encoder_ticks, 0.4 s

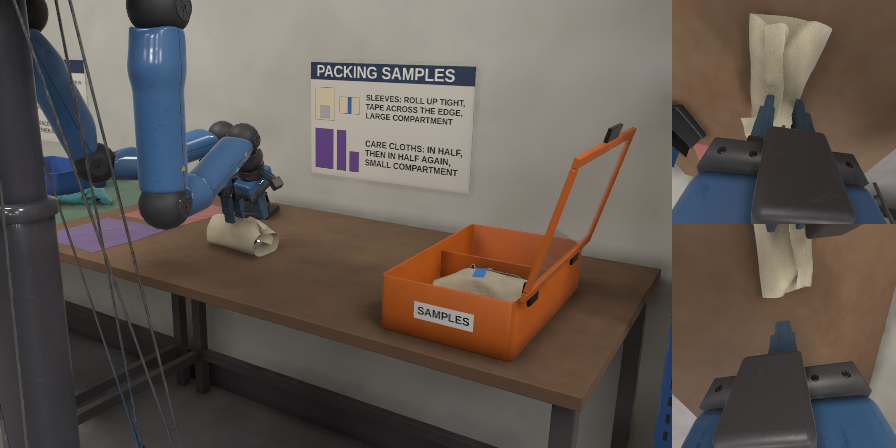R joints -12 -9 121 3 -86 -80, 456 -127 130, 42 14 -90, 90 0 43, 0. L joints -28 14 90 -4 -97 -64, 503 5 93, 15 0 -99, -99 4 -15, 28. Torso joints 766. Base. Camera -814 -1193 560, 80 53 -27, 55 -83 0
1917,1945,3424,2081,1073,1142,0,1724,2212,3077,2000,943,1315,28,766,0,0,2048

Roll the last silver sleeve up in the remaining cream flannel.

1917,1945,3424,2081,1073,1142,0,1690,2132,3162,1954,1021,1345,34,766,0,0,2048
